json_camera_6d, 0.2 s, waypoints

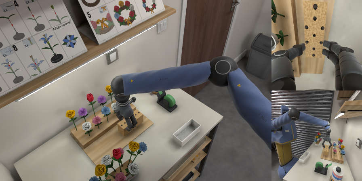R -54 187 1291, 6 69 72, 68 50 -54, 50, tips 0 -46 176, 15 27 178, -15 27 178. Base. Camera 1156, -6 -69 -72
{"arm": {"position": [-0.054, 0.187, 1.291], "rotation": [0.735, -0.515, 0.440, 0.675, 0.502, -0.540], "gripper": 0.050, "thumb": [0.000, -0.046, 0.176], "index": [0.015, 0.027, 0.178], "middle": [-0.015, 0.027, 0.178]}, "base": [0.000, 0.000, 0.000]}

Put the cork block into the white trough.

{"arm": {"position": [-0.026, 0.165, 1.261], "rotation": [0.737, -0.513, 0.440, 0.674, 0.510, -0.535], "gripper": 0.036, "thumb": [0.000, -0.021, 0.171], "index": [0.015, 0.007, 0.172], "middle": [-0.015, 0.008, 0.172]}, "base": [0.000, 0.000, 0.000]}
